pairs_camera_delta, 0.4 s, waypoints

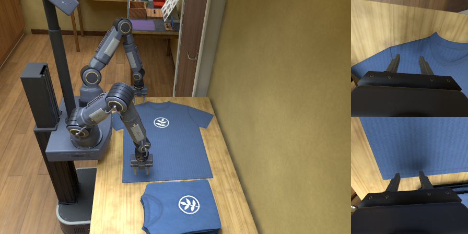R -179 291 1411, -9 75 66, 99 0 14, 52. L -255 -107 1858, -9 76 65, 99 -3 17, 52. Base. Camera 1206, 9 -75 -65

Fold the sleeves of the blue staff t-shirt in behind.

R: position x=-5 y=+33 z=+19 rotation rx=-0.3 ry=-1.0 rz=-1.4 | L: position x=-6 y=+28 z=+26 rotation rx=+0.3 ry=+1.1 rz=+1.1
